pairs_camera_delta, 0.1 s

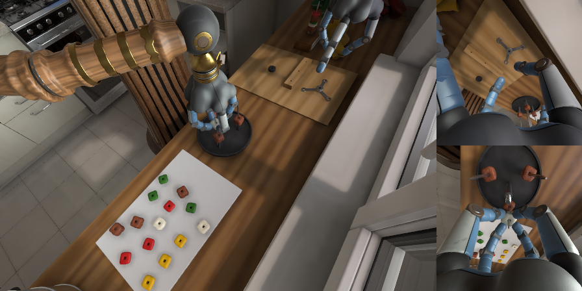R -8 -72 612, 11 50 86, 47 73 -49, 28, tips 0 -25 176, 23 0 176, 0 22 176, -23 1 176. L 391 -323 653, 11 51 85, 79 47 -39, 36, tips 0 28 179, 146 0 157, 0 -28 179, -146 0 157. Camera 637, -11 -50 -86

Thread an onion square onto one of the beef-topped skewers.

R: position x=+3 y=+17 z=+30 rotation rx=-0.1 ry=+0.1 rz=-0.1 grip=-15 thumb thumb_x=+0 thumb_y=+2 thumb_z=-1 index index_x=-5 index_y=+1 index_z=-2 middle middle_x=+0 middle_y=-3 middle_z=-2 ring ring_x=+5 ring_y=+1 ring_z=-2 | L: position x=+0 y=+0 z=+0 grip=-1 thumb thumb_x=+0 thumb_y=+0 thumb_z=+0 index index_x=+0 index_y=+0 index_z=+0 middle middle_x=+0 middle_y=+0 middle_z=+0 ring ring_x=+0 ring_y=+0 ring_z=+0
